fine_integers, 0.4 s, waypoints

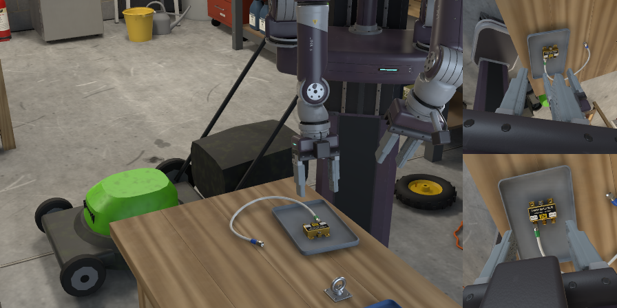R 435 -61 110, 21 11 -97, 50 -86 1, 69. L 522 90 245, -17 -36 -92, 30 -91 30, 34. Camera 1724 68 818, -87 -22 -43, -24 97 -2
43518,-6137,11009,-29626,-7999,-3548,6884,52216,9038,24498,27557,3835,-3199,3364

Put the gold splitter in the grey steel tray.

41741,-6748,13075,-29622,-7977,-3440,6884,52236,9059,24489,27601,3767,-3198,3364
